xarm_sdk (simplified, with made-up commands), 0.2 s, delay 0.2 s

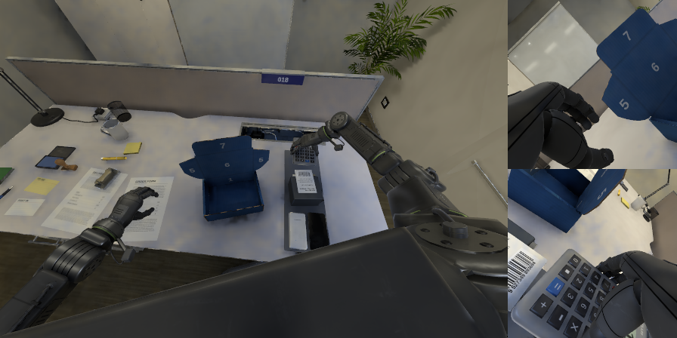R 535 -349 863, 2 -1 -100, 35 94 0, 81, tips 13 -15 101, 18 95 102, 4 93 103, -10 93 101, -24 86 87. L 395 242 961, 47 -24 -85, -75 39 -53, 33, tips 13 -16 105, 17 -62 105, 4 -62 105, -10 -63 102, -23 -64 91. Base. Camera 122 -17 1459, 54 -13 -83, -23 -97 0
right.set_servo_cartesian([534.8, -348.8, 862.6, -179.8, 1.0, 159.6])
right.set_gripper_position(850)
right.move_thumb(12.9, -15.3, 100.7)
right.move_index(18.1, 94.6, 101.8)
right.move_middle(3.6, 93.1, 103.0)
right.move_ring(-10.3, 93.1, 100.9)
right.move_little(-23.7, 85.9, 86.9)
left.set_servo_cartesian([395.2, 242.4, 960.7, -148.1, 0.1, -117.2])
left.set_gripper_position(350)
left.move_thumb(12.7, -16.3, 104.7)
left.move_index(17.2, -62.1, 105.0)
left.move_middle(3.5, -62.2, 105.2)
left.move_ring(-10.4, -62.8, 102.1)
left.move_little(-23.2, -64.2, 91.3)
base.move(0.0, 0.0, 0.0)

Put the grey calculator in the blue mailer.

right.set_servo_cartesian([461.8, -273.8, 868.7, -183.0, 1.5, 142.7])
right.move_thumb(10.9, 9.7, 104.7)
right.move_index(17.5, 74.9, 106.4)
right.move_middle(4.1, 85.5, 104.0)
right.move_ring(-9.7, 86.6, 102.7)
right.move_little(-23.8, 86.3, 86.4)
left.set_servo_cartesian([395.0, 242.6, 960.8, -148.1, 0.1, -117.2])
left.set_gripper_position(348)
left.move_thumb(12.9, -16.2, 104.4)
left.move_index(17.1, -61.7, 105.1)
left.move_middle(3.6, -62.0, 105.1)
left.move_ring(-10.4, -62.4, 102.1)
left.move_little(-23.2, -64.3, 91.3)
base.move(0.0, 0.3, 0.0)
